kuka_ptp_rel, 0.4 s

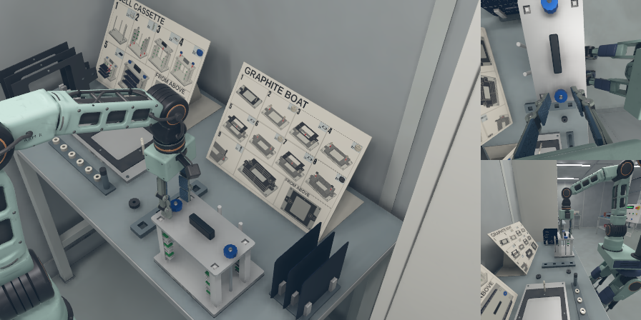R joints 92 1 95 115 0 65 77, 397 22 184, 1 2 -100, -96 -28 -1, 50. Torso joints 324. Base. Camera 4 -714 1135, 44 56 -70, 79 -61 1

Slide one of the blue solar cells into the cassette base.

PTP_REL {A1 3.62, A2 5.97, A3 7.90, A4 -2.82, A5 -6.24, A6 4.29, A7 6.55}
